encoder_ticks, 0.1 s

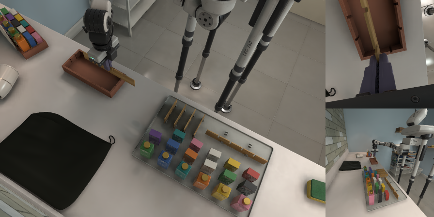R joints 83 96 -79 117 -79 97 -65, 626 -172 132, -1 0 -100, -98 -18 1, 2. Torso joints 631. Base. Camera 940 338 901, -37 -28 -89, -67 74 5
2994,3139,1149,3383,1146,3154,1309,2,631,0,0,2048

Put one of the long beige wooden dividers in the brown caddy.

3013,3154,1125,3294,1135,3142,1200,0,630,0,0,2048
